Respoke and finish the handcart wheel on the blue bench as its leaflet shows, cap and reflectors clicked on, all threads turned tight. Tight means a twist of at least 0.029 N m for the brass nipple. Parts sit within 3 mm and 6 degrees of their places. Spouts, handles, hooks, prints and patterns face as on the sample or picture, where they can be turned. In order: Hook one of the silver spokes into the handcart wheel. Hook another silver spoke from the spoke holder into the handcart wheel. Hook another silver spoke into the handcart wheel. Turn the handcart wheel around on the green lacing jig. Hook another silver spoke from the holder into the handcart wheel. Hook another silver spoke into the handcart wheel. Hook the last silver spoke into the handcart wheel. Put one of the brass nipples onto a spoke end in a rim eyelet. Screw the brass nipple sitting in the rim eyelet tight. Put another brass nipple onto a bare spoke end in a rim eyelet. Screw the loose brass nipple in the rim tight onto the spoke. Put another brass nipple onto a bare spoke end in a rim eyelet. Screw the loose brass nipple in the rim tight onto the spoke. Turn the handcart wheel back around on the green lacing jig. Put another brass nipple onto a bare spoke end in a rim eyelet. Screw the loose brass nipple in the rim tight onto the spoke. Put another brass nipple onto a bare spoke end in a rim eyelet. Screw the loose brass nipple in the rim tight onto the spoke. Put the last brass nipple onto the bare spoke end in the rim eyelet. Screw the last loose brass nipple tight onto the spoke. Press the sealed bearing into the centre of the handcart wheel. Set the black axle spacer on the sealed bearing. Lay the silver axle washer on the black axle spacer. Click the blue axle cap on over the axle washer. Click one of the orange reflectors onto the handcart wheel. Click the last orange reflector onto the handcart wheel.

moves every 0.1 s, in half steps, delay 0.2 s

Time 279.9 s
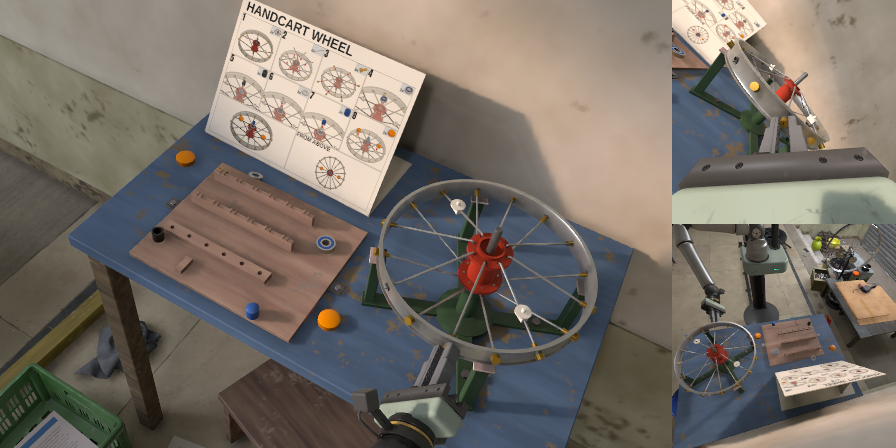C549 R561703369543500590556422473012e519642251

hold
hold
hold
hold
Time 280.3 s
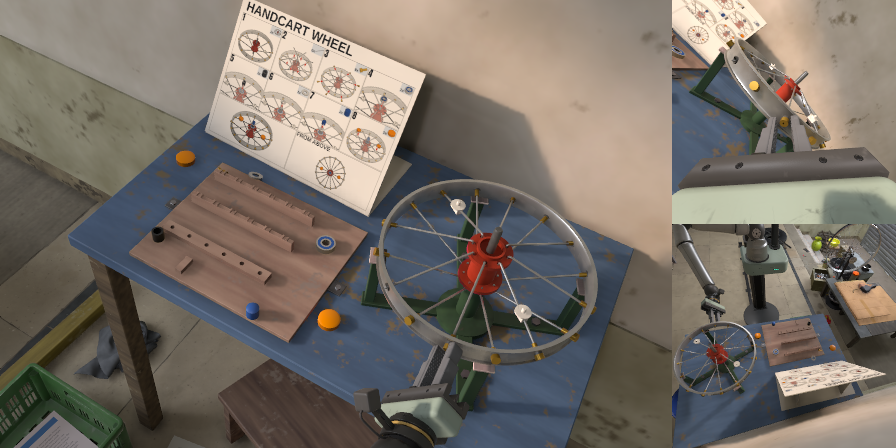C549 R561703370543501590557422473019e519642251

hold
R495498493498500499500
R489498488497500497500
R476498488489502491500
R462500492478504482493
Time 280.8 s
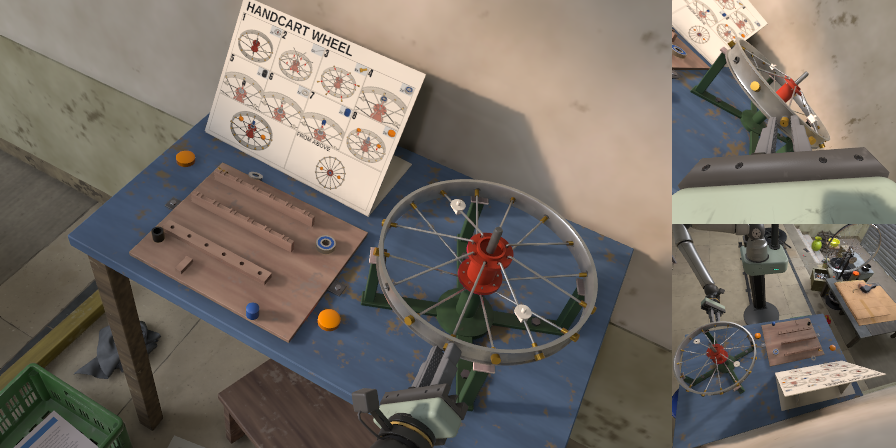C549 R560703369543501590556422474019e519642251

R448498507464502471500
R437500523451502462500
R432502545441498455500
R431504559436494452500
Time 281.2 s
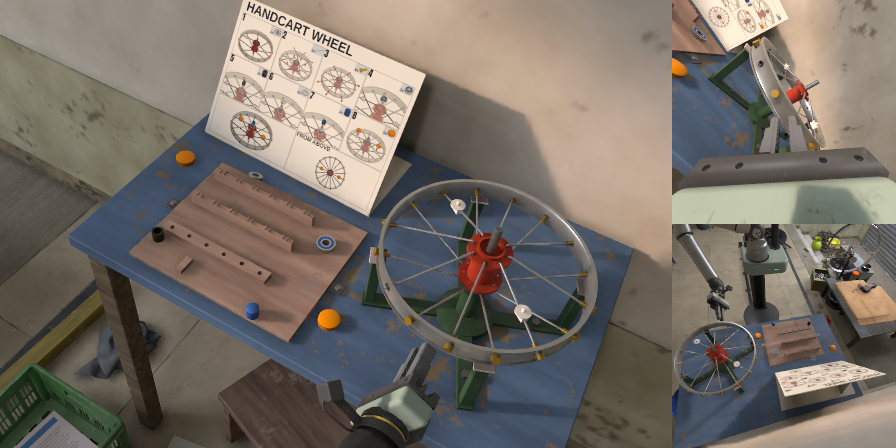C549 R551703369546513588542410491012e518631254

R433504569434488451500
R434504575434482451500
R434504578437478454500
R434504580439474458500
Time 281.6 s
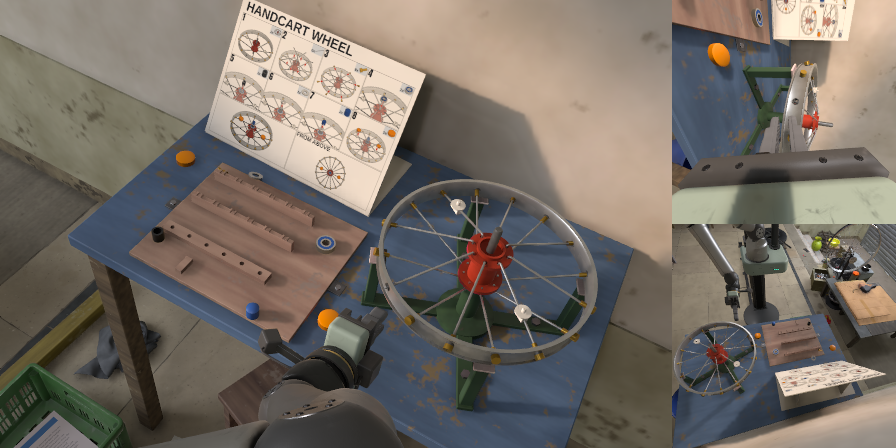C549 R536703382549537579506408539012e514606286

R434504583439468461500
R434506583441464462500
R436506585444460464500
R436506585449458468500
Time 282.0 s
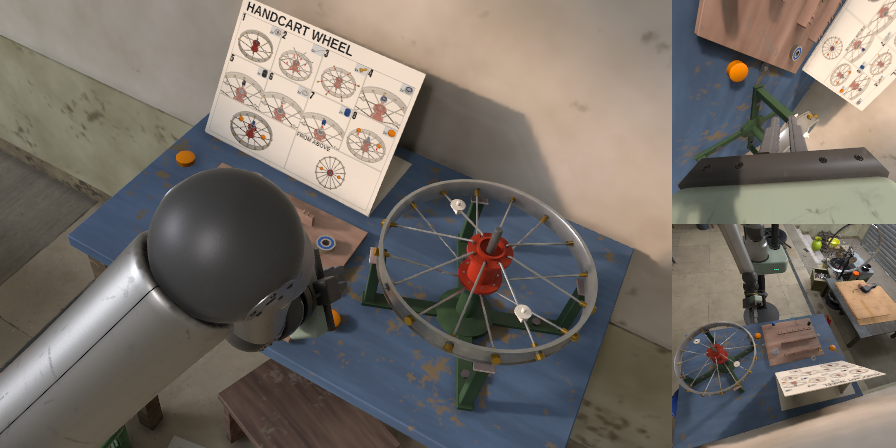C549 R522704401548556568468439573012e495591318

R438506581450456472500
R441508578453454475500
R442508577458454479500
R444510575461454481500
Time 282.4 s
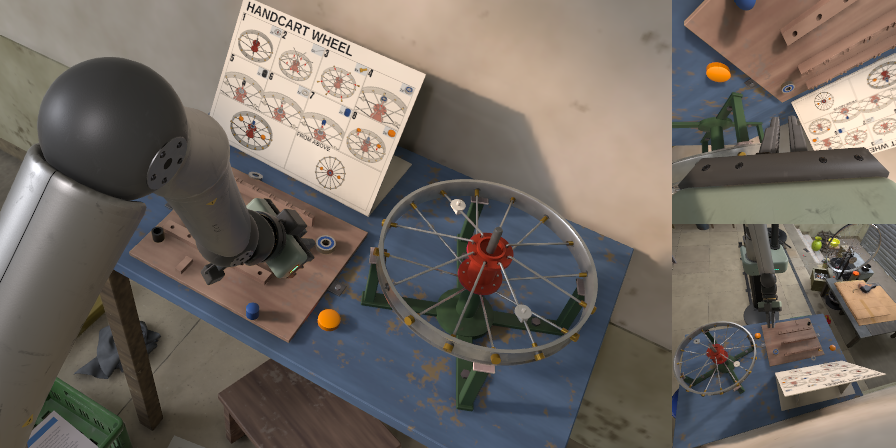C549 R509706419542570557434480572012e473587339

R442510577461450484500
R441512578463446485500
R440512580465442486500
R438516581465440489500
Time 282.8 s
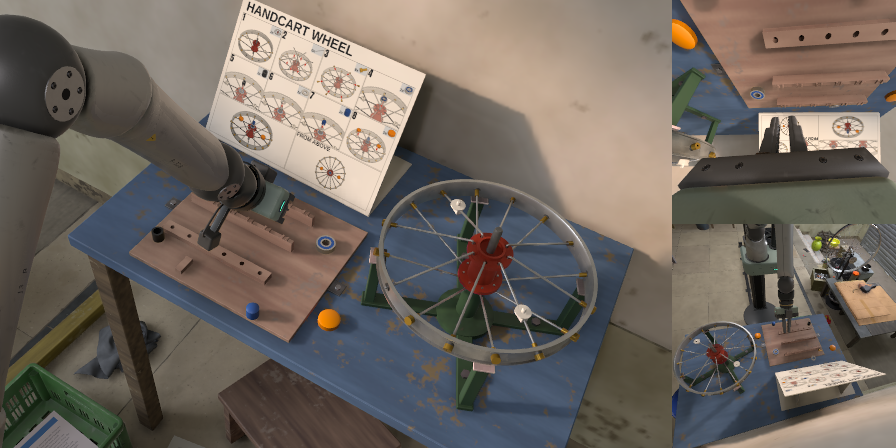C549 R497708436532582548410509544012e450591355

R439520584467436493500
R439524584468434497500
R443526582473436501500
R444528581479438504500
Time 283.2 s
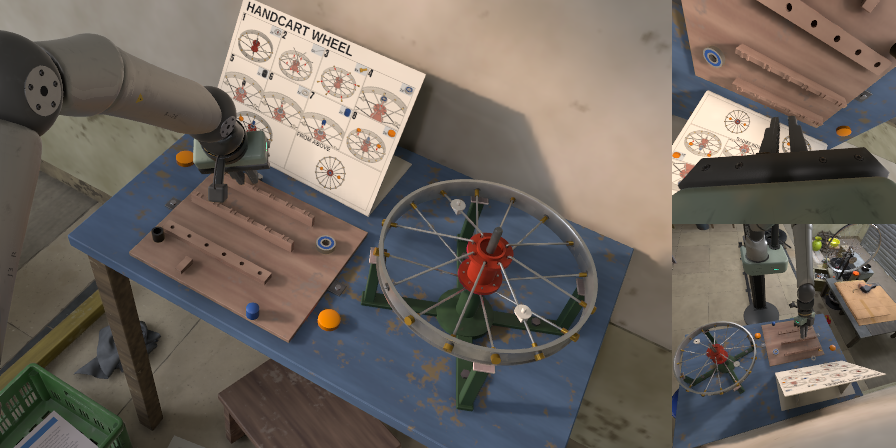C549 R483712455517591537402521493012e440602367

R453534573483448504500e524602546
R460542565488458505500
R465544552493470505500
R480540538496484505500
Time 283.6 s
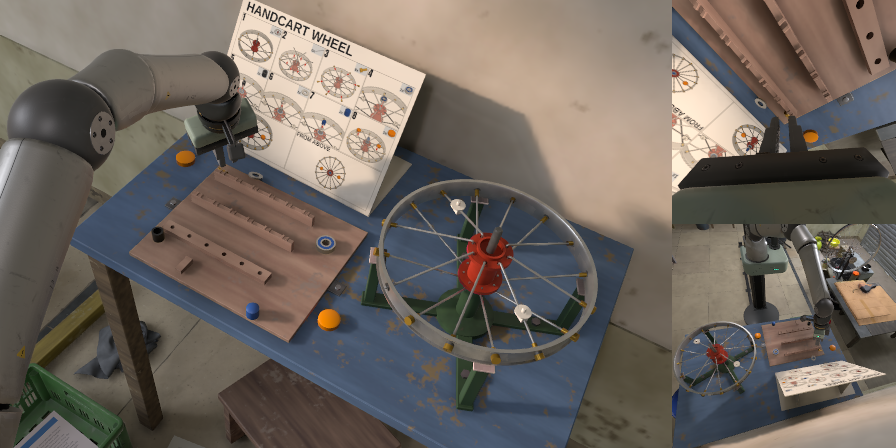C549 R472719472501597525415513450012e446622378

R488528524500492503500
R494522513502498501500
R498508506
hold
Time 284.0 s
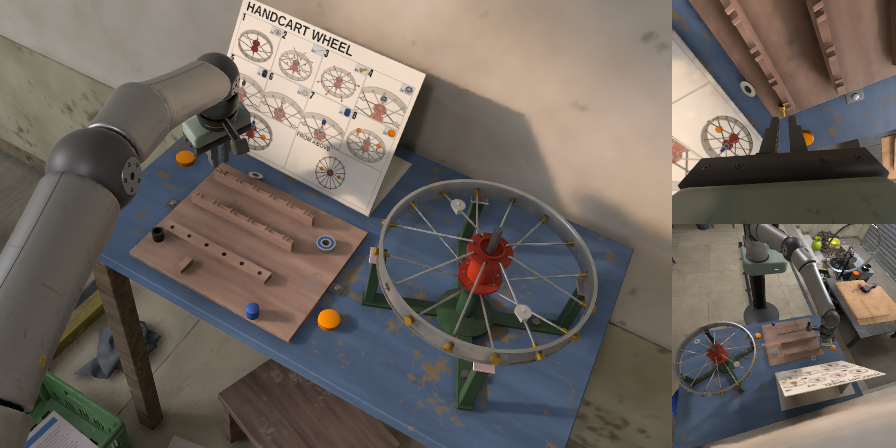C549 R468727479495597522421510439012e449642383

hold
hold
R497510503500498500500
R496520507
R498526509500498500500
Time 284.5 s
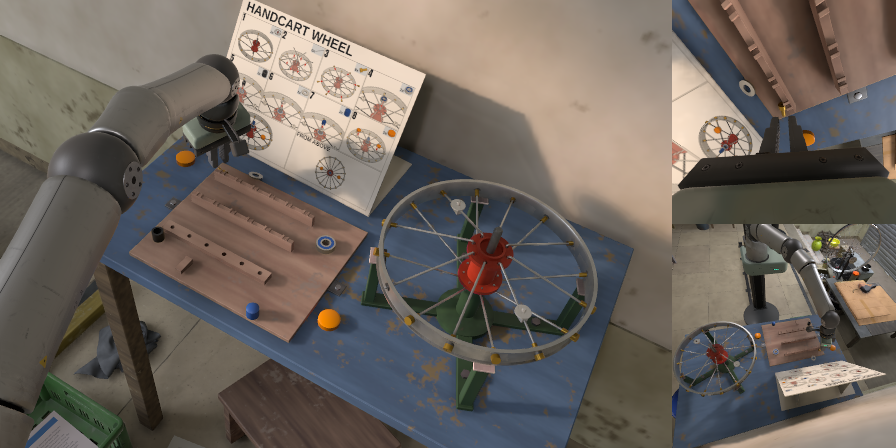C549 R468728480495597522421510440012e449644383

R498524509
R498520506
R499514504
hold
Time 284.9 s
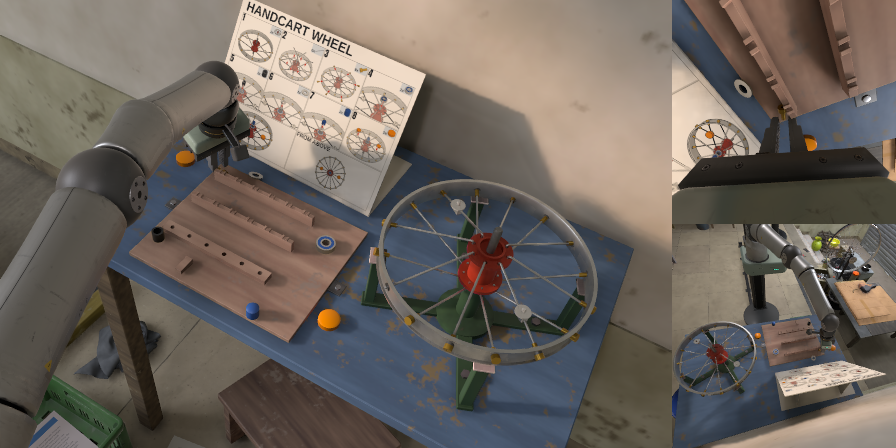C549 R467733482495597522422510439012e450652384

hold
R500502500501498498494
hold
R500502500500500500500
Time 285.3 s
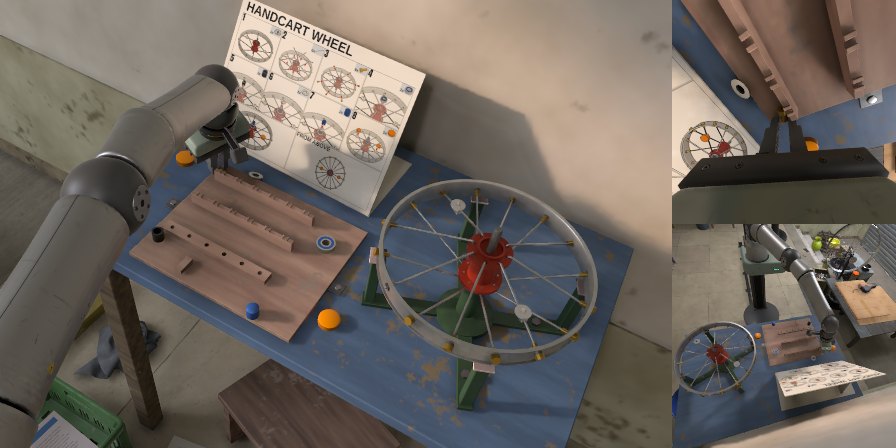C549 R467734482495597522422510439012e450654384

hold
hold
hold
R500492500
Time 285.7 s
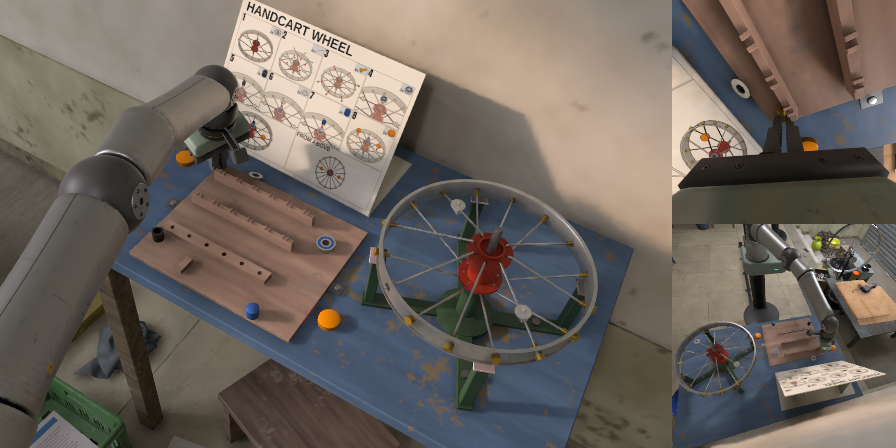C549 R467734482495597522422510438006e450654384

R500482500
R500468500500502500500
R496464499500508500500
R488474495500524503500
R482486493499538504500
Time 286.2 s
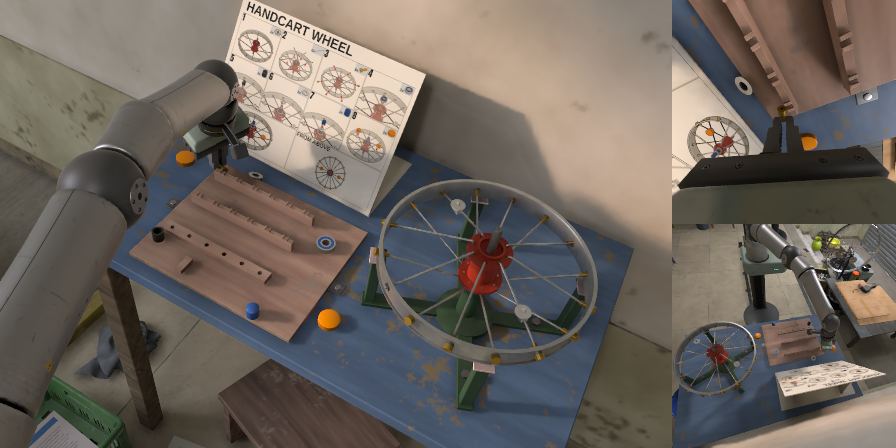C549 R467731482495597522422510439006e450650384

R479494491499546504500
R475498490499552504500
R475498490499554504500
R475500490498554506500
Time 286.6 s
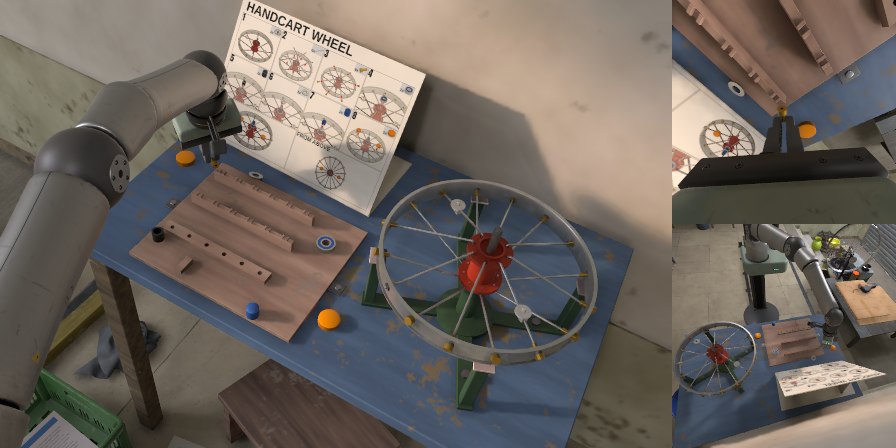C549 R463727481499597523408508461006e445642383

R476500488498554506500
R476502488499552504500
R478502489499550504500
R479506491499546504500
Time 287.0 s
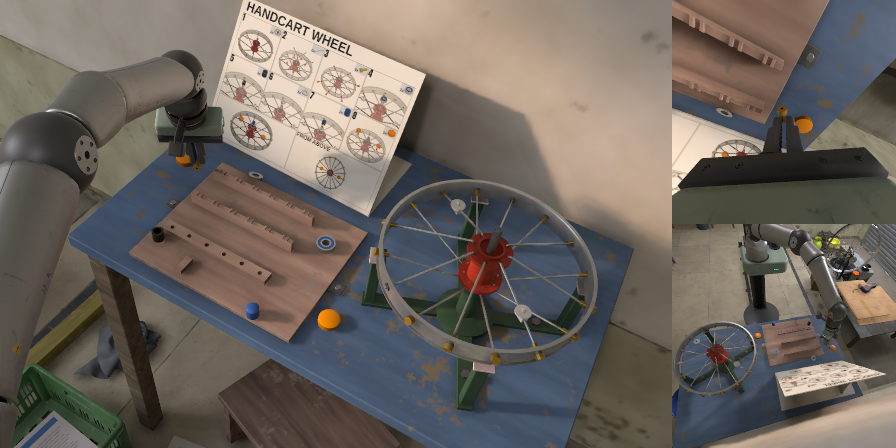C549 R458727478504598521400504502006e437638383

R484520495500532503500
R493534496499516502500
R497538497499506502500
R500534500
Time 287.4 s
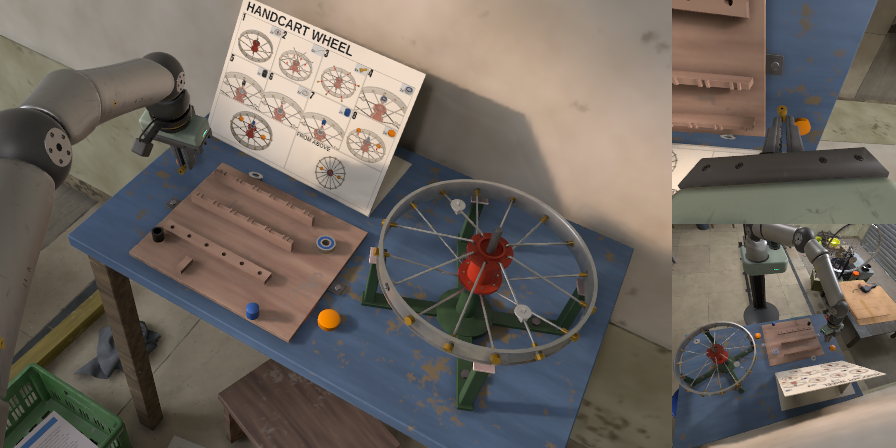C549 R453729476508598519406501534006e430638383

R499522502
R500514500
hold
hold
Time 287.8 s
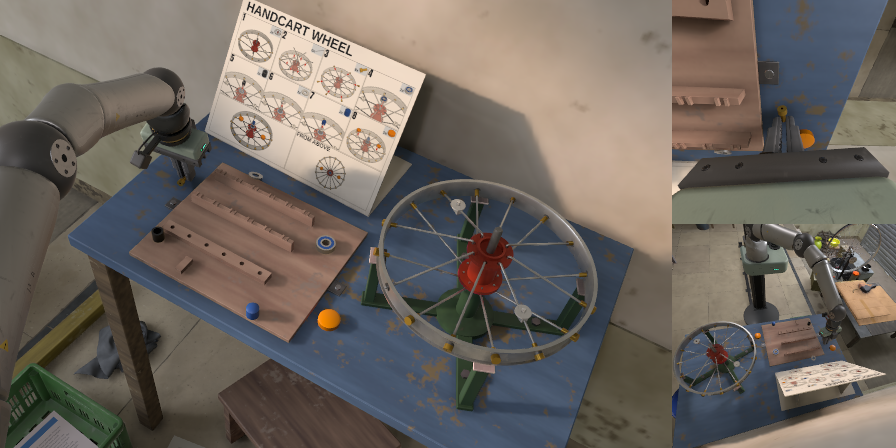C549 R453736476508598519407500536006e431643384

R500500500500500500516
hold
hold
hold
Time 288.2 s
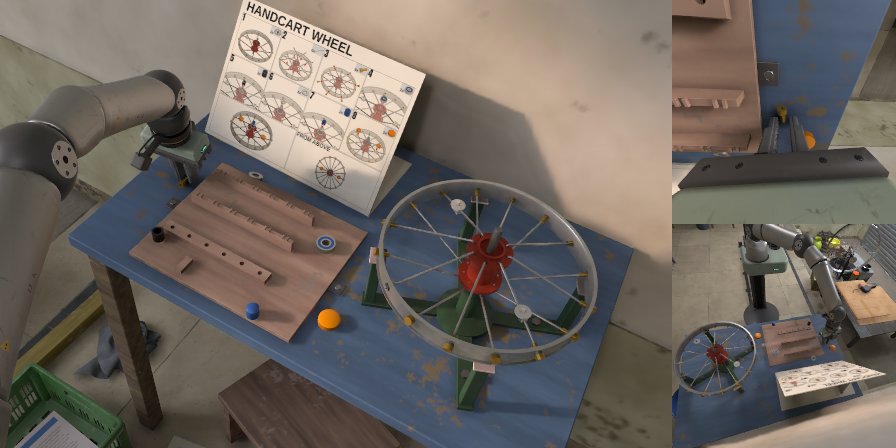C549 R453736476508598519407500536022e431643384

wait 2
R498500493496500502500
R494498485489500504500
R492496478482498506500
R490496474478498508500
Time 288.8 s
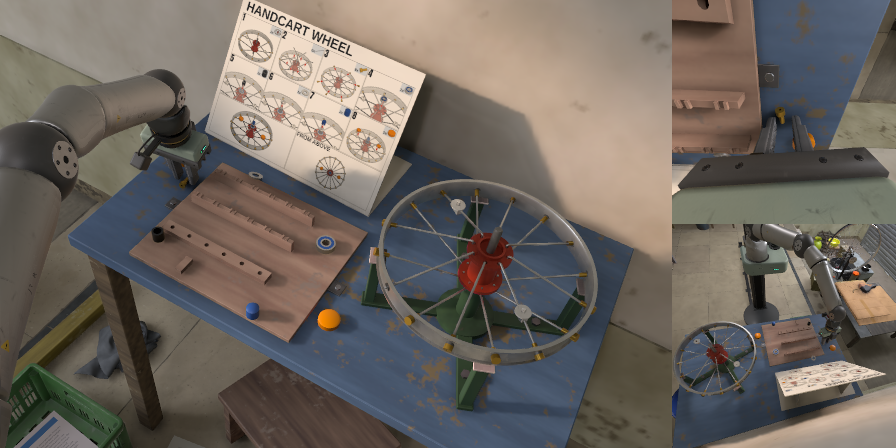C549 R453736475507598516407500536022e431643384

R493496476481498508500
R496496483485498506500
R496498492492500504500
hold
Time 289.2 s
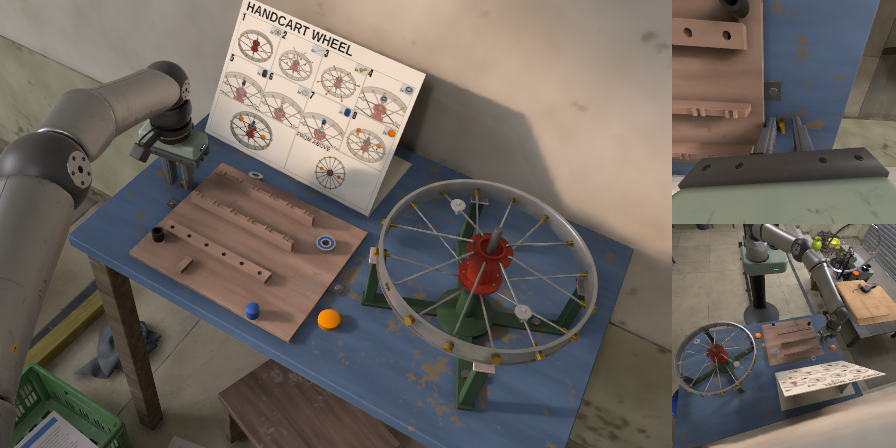C549 R451735470501600502406500535022e434647385

hold
hold
R501504498500496500500
R503508497500494500500
R505510497500494500500
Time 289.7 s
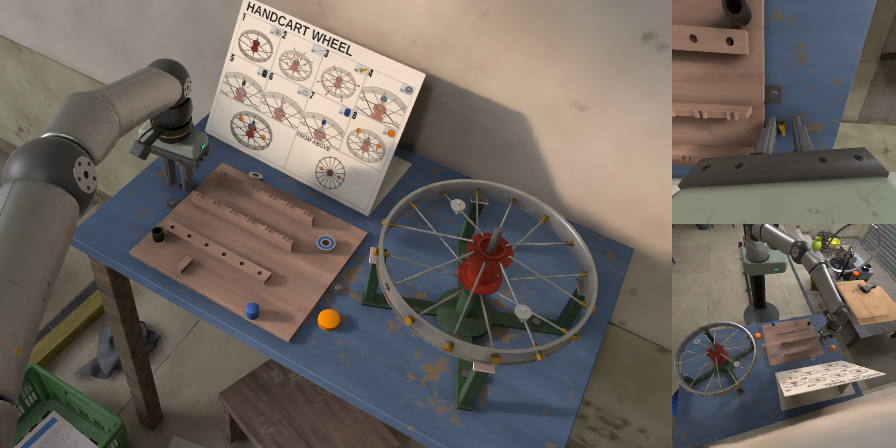C549 R450735470500600500406500535022e435649385

R504508498500494500500
R501504498
R500502500
hold
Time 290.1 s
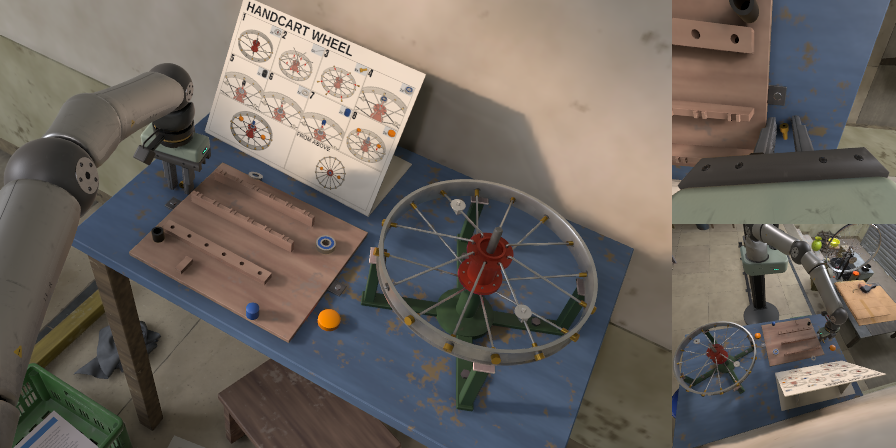C549 R451737469500600500405500530022e435649385

hold
R500500500500500500478
hold
hold
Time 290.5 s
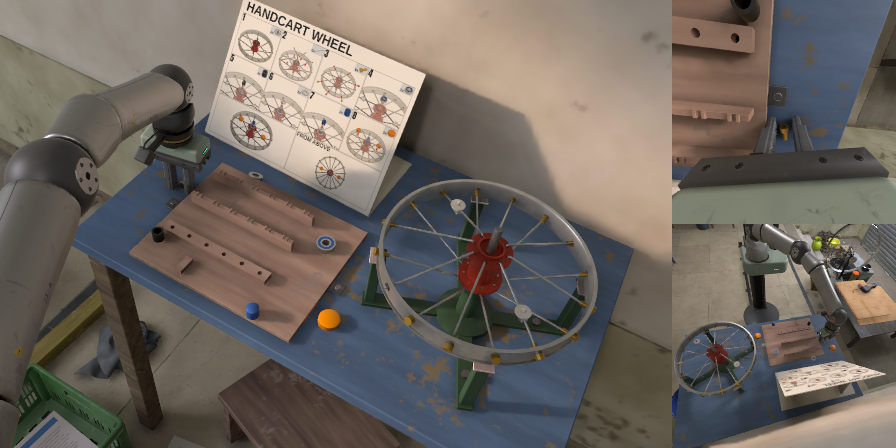C549 R451737469500600500405500530022e435649385

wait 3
R500494500
R501486498
R505470494500502500500e487472497
R511458486500504497500e482452493
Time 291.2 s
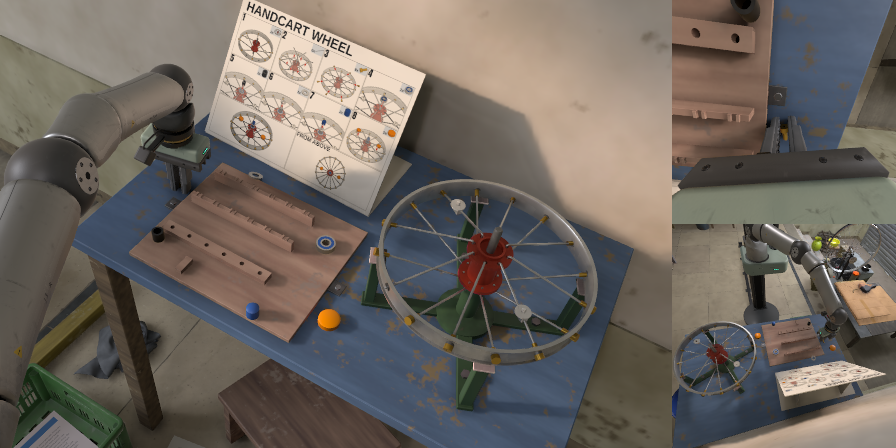C549 R451737469500600500405500530011e435649385

R524448473501508496500
R539442459502514494500
R553446442505520491500
R563456430505526488500
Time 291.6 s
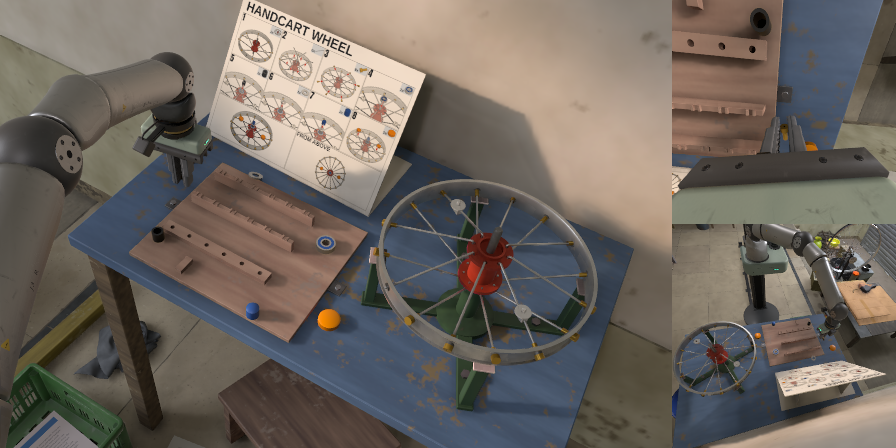C549 R454728466502600501406501533011e433638383

R570466421505528488500
R574476419506528489500
R577482418507528488500
R577486418507528488500
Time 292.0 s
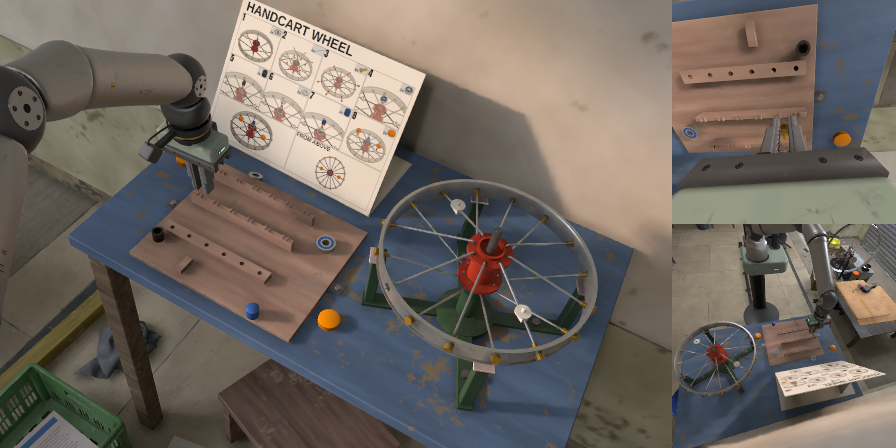C549 R467718451510599504414506550011e430616376

R576488417507528488500e499458473
R578490417509528489500e502464476
R580492418510526490500
R582492419510526490500
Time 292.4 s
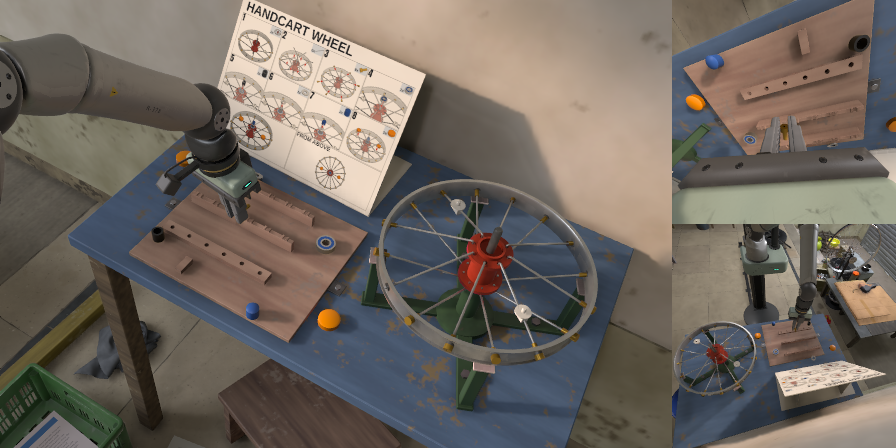C549 R484715432519598507427510568011e430604369

R580494421510526490500
R580494421510526490500
R585494422512526492500
R584492426513524490500
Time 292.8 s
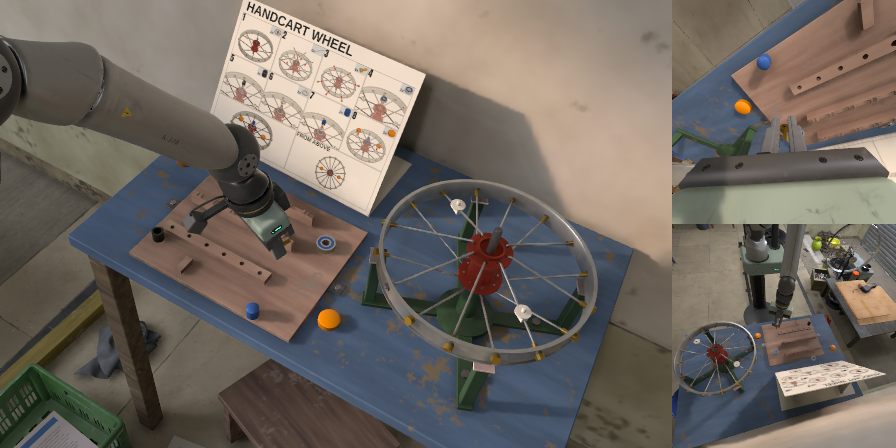C549 R501713414528595510443508582011e434597363

R584490435512522492500
R581486445511520493500
R571484460507514495500
R555482478505508497500
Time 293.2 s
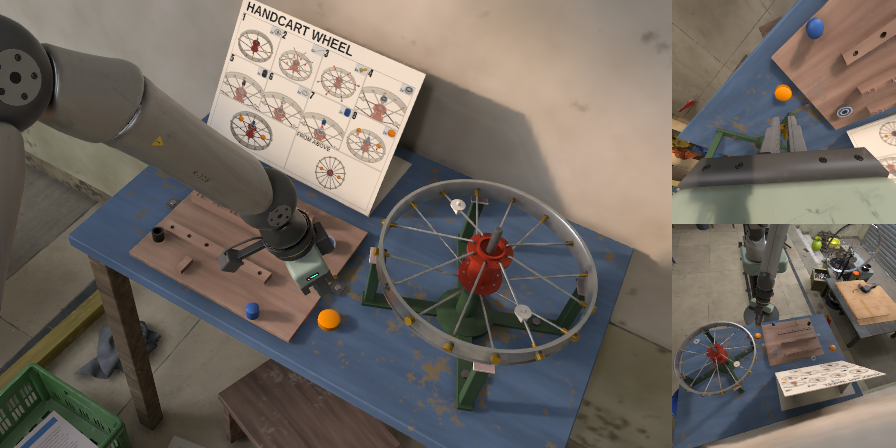C549 R520711397537592513460503592011e444592358

R535486492
R520492498
R507496501
hold
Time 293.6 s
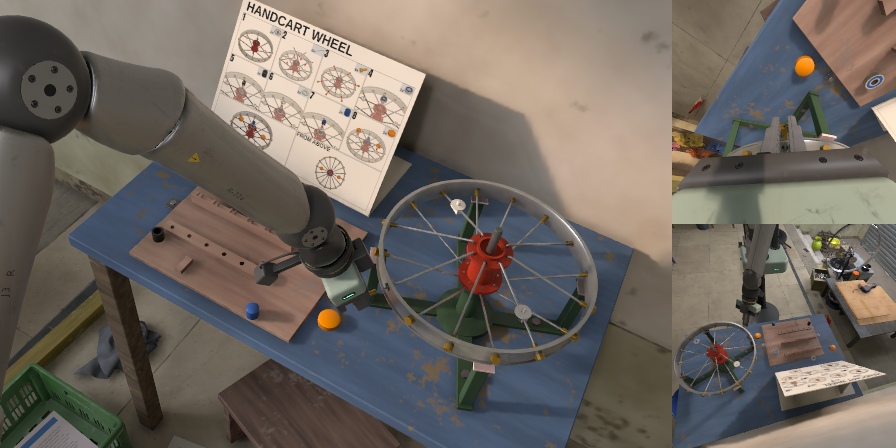C549 R532708391540591514467500594011e452590355

hold
hold
R502498501
R505496504
R506494505
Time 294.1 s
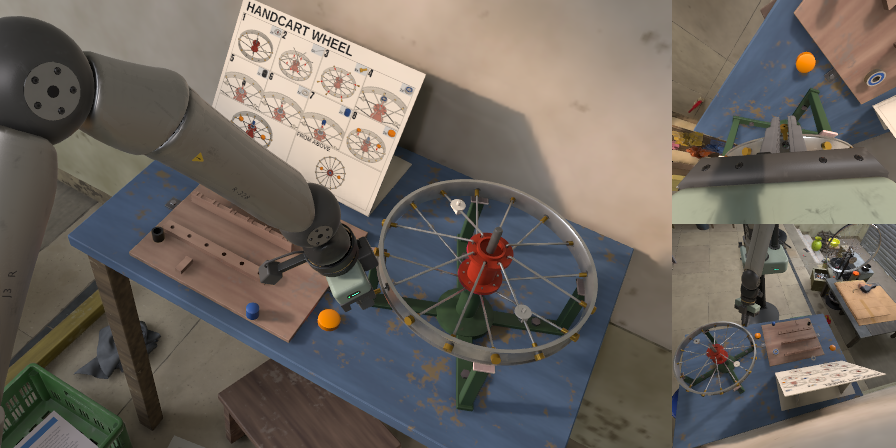C549 R533707391540591514467500594011e452590355

R506496502
R504498501
hold
R503498500
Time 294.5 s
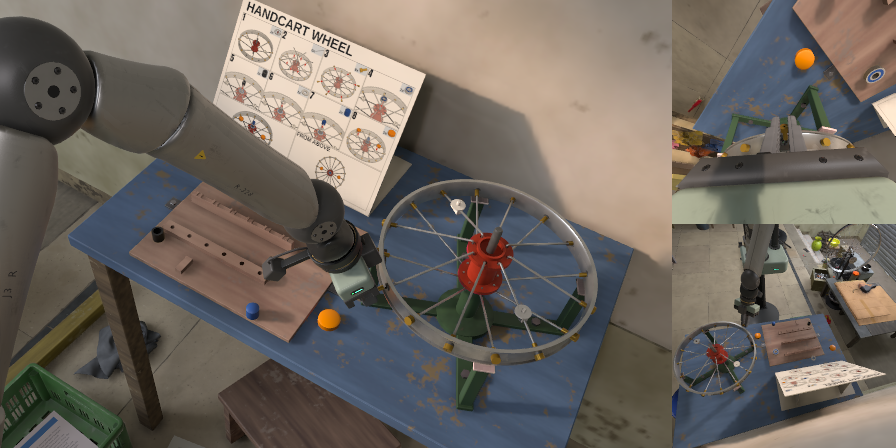C549 R534706392540590514467500594011e452590355

hold
R503498500
R503498500
R504498501
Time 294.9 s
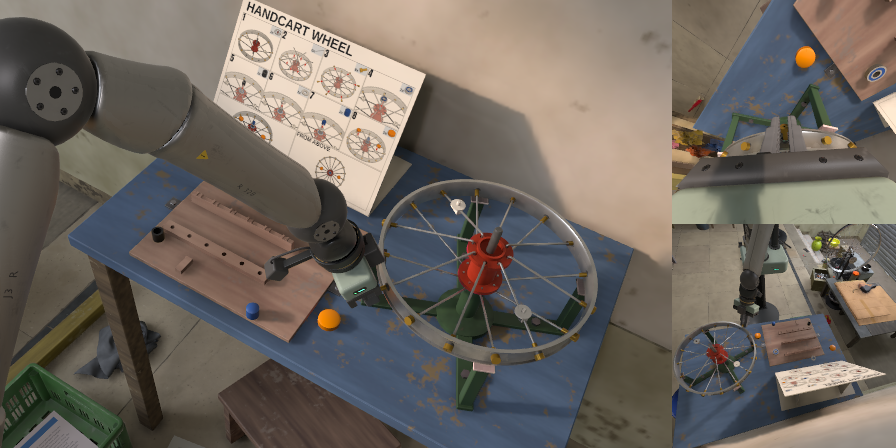C549 R535706392540591514467500594011e453590355

R504500501
R506500502
R507498504
R507498504
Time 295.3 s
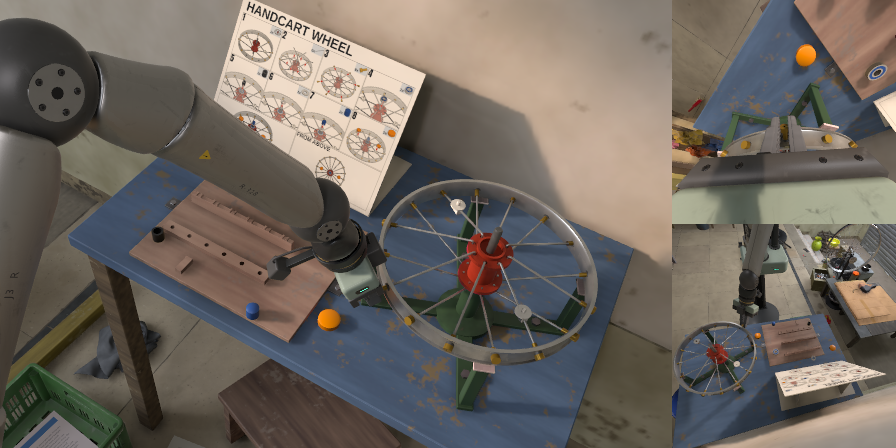C549 R536706392540591514467500594011e453591355

R507498504
R509496502
R510496503
R507498504
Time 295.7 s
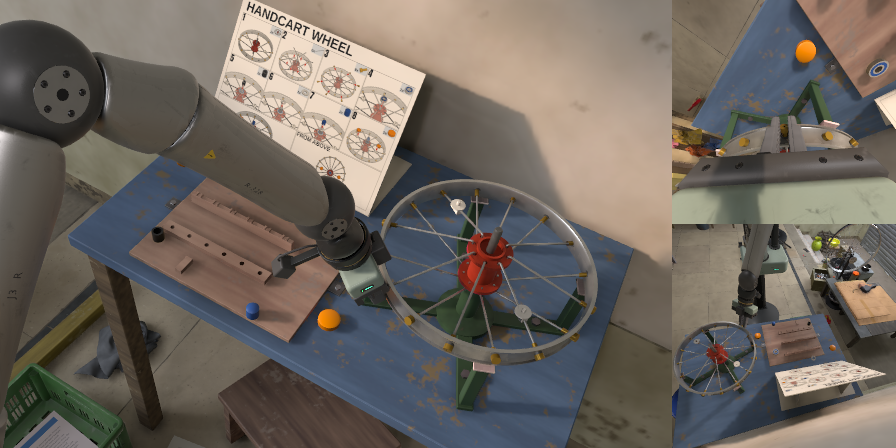C549 R538705393540591514467500594011e454591355

hold
hold
R500500500500500500500
hold
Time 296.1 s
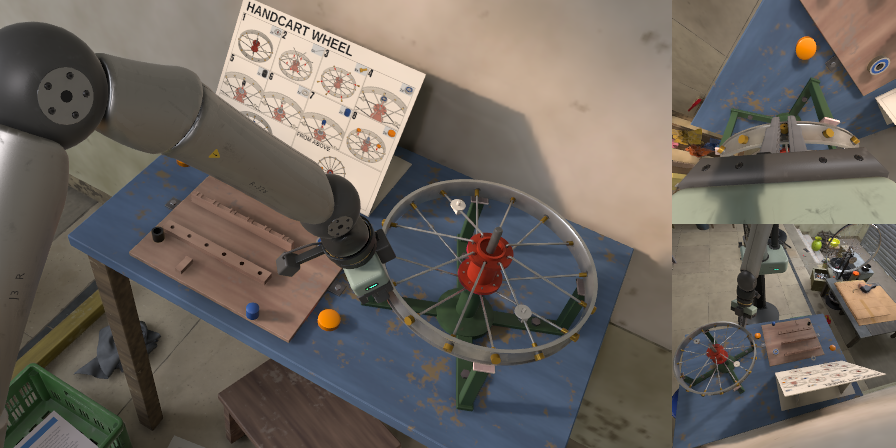C549 R539705393540591514467500594011e455592355

hold
hold
R500500500500500500510
R500500500500500500509
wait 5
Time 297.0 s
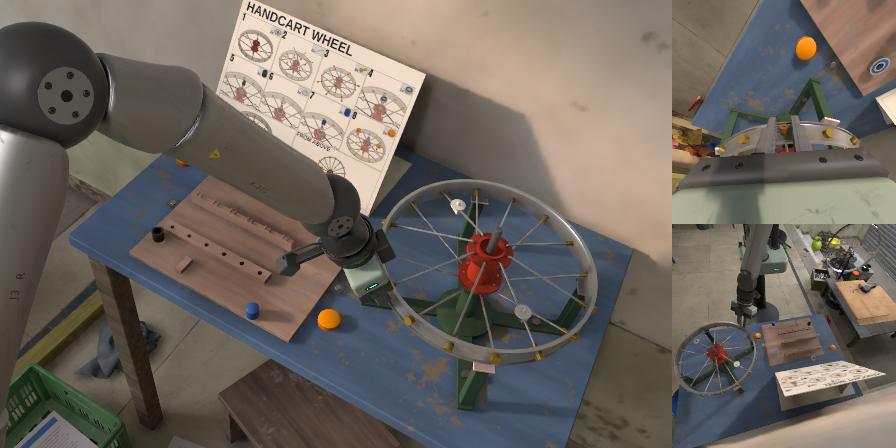C549 R539705393540591514467500594020e455591355

hold
R496498499
R490494497500496497500
R479490494501486493500
R471490492503476487500
R469490490502462476500
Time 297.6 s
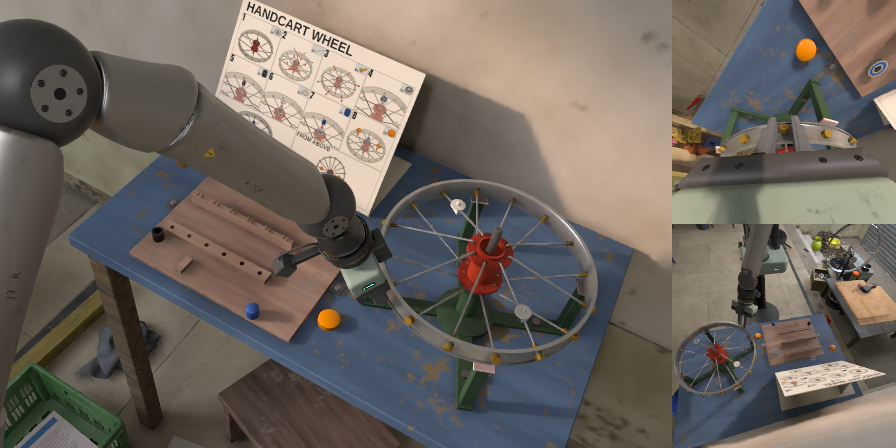C549 R537704393541590515464501593020e454591354

R471492492499450466500
R477494497494440457500
R484496500489436447500
R492498504483440442500
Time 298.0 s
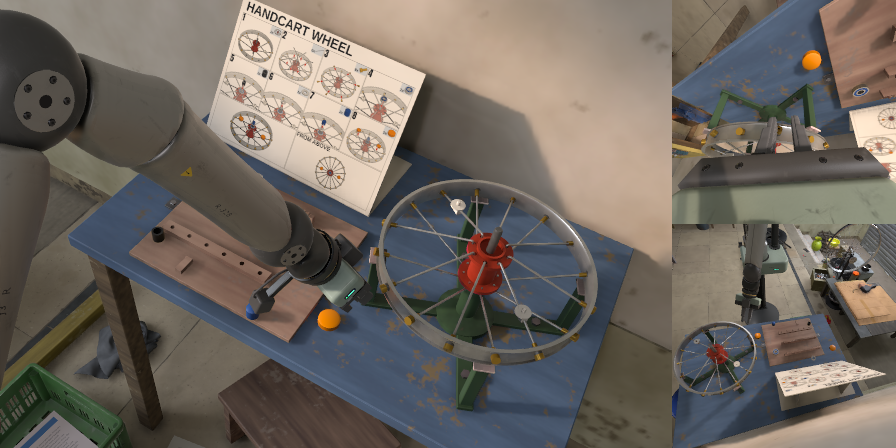C549 R531702391552580530438512577020e455583345

R496500505478444438500
R500500503471450435500
R504502501465458430500
R506502502461468427500
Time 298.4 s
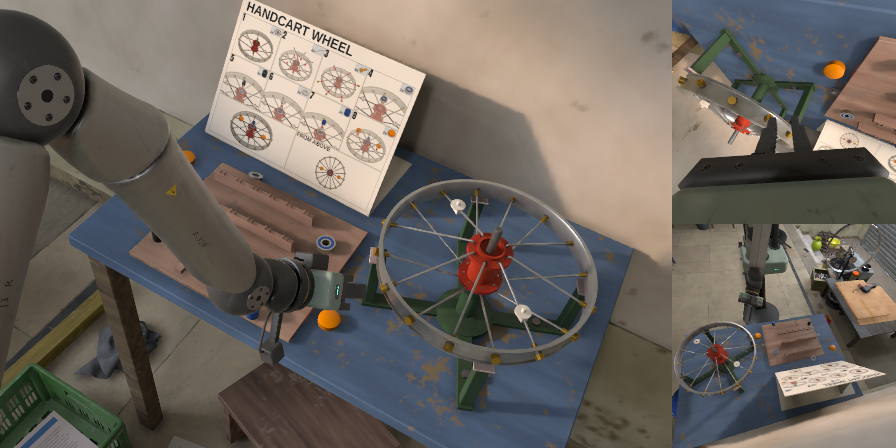C549 R529702391566560546425553539020e453585348

R509502502457476426500
R513500500453484428500
R514502501452494429500
R516502503454502434500e406636558
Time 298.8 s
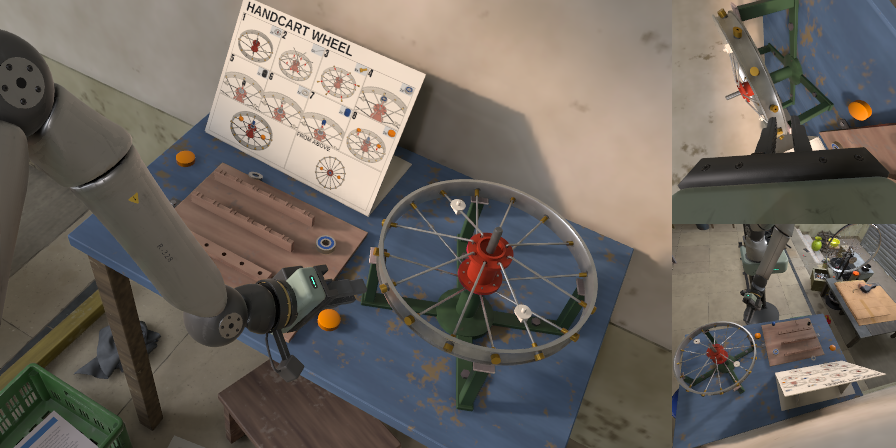C549 R530703391581535548461592499020e438602367

R519502502455508438500e417634541
R522502502465512451500
R520502504474512466500
R516502503485508480500
